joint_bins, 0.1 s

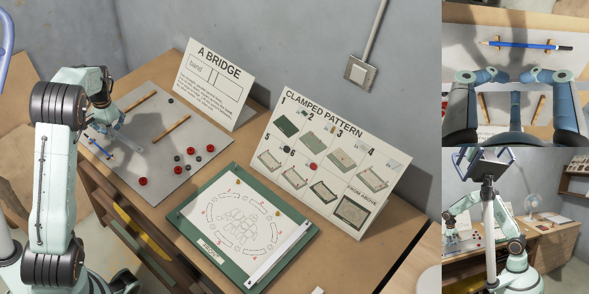R joints -45 22 98 -10 52 -16, 342 349 63, 0 0 -100, 40 92 0, 23, tips 0 -20 131, 15 6 129, -19 11 131. Torso joints 149. Base. Camera -50 -574 1147, 44 45 -78, 72 -70 1

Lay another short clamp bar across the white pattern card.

132 123 131 129 129 111 14 128 128 128 128 128 128 128 128 128 128 128 128 128
